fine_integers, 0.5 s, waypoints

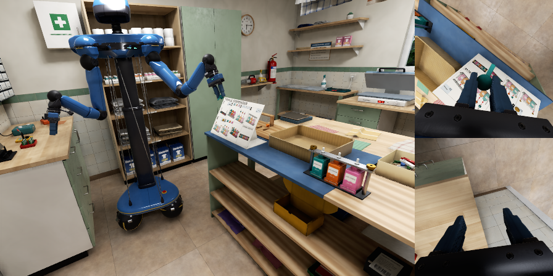R 325 -471 181, 22 -23 -95, 96 20 18, 69. L 605 540 339, 32 20 -93, -77 -52 -38, 26. Base. Camera 1766 47 555, -88 30 -36, 34 94 -5
32500,-47071,18143,18058,21593,-515,6873,60463,54047,33949,-24659,13109,-2788,2558,0,0,0

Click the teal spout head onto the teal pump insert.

32620,-47132,18076,18064,21600,-524,6873,60604,53976,33910,-24661,13115,-2769,18,2758,1292,12
